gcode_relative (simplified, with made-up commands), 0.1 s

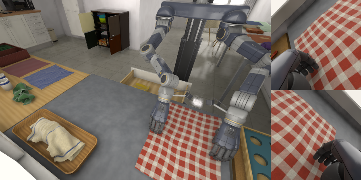R 695 23 822, -1 0 -100, 100 8 -1, 54, tips 15 12 124, 21 81 125, 4 81 125, -13 82 122, -27 84 109. L 689 268 820, -1 -1 -100, -100 6 1, 54, tips 15 -12 124, 21 -81 126, 4 -81 125, -12 -82 122, -27 -84 109. Base. Camera 1081 73 1364, -69 -35 -64, -46 89 1

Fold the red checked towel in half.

T1 G91 G1 X-0.3 Y0.0 Z-3.0 A0.0 B0.0 C0.0 S54.1
T2 G91 G1 X0.1 Y-0.1 Z-2.9 A0.0 B0.0 C0.0 S54.3
